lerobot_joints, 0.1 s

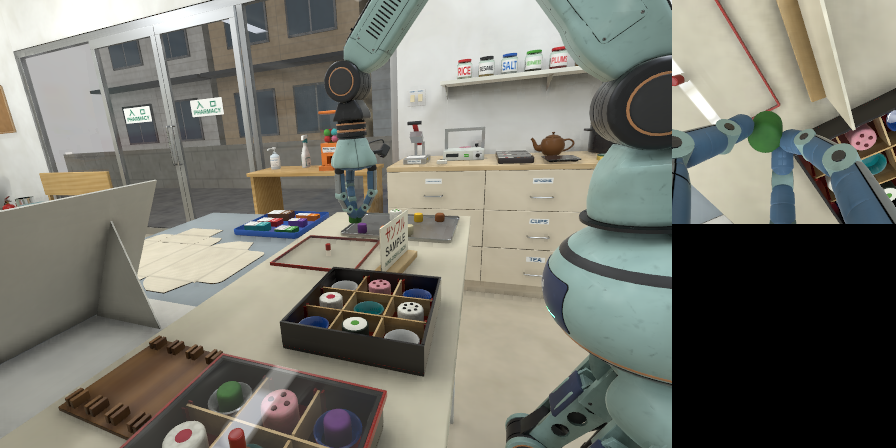R joints 1 20 112 -1 41 -121, 434 -14 144, -1 -1 -100, -51 86 0, 15, tips 0 -35 146, 5 2 148, -6 2 147. Torso joints 290. Base. Camera 196 653 320, 38 -88 -27, -92 -38 -7
{"j1.pos": 1.5, "j2.pos": 20.0, "j3.pos": 112.4, "j4.pos": -0.5, "j5.pos": 41.0, "j6.pos": -121.5, "grip.pos": 11, "thumb_x.pos": 0.0, "thumb_y.pos": -35.3, "thumb_z.pos": 146.5, "index_x.pos": 4.9, "index_y.pos": 1.7, "index_z.pos": 147.6, "middle_x.pos": -6.4, "middle_y.pos": 2.1, "middle_z.pos": 147.2, "t1.pos": 289.8, "forward.pos": 0.0, "left.pos": 0.0, "turn_left.pos": 0.0}

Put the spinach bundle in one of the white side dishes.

{"j1.pos": -5.4, "j2.pos": 19.4, "j3.pos": 113.7, "j4.pos": -1.1, "j5.pos": 40.7, "j6.pos": -119.8, "grip.pos": 10, "thumb_x.pos": 0.0, "thumb_y.pos": -27.5, "thumb_z.pos": 143.8, "index_x.pos": -8.5, "index_y.pos": -4.6, "index_z.pos": 138.7, "middle_x.pos": 7.0, "middle_y.pos": -4.1, "middle_z.pos": 138.5, "t1.pos": 289.8, "forward.pos": -0.1, "left.pos": 0.2, "turn_left.pos": 0.0}
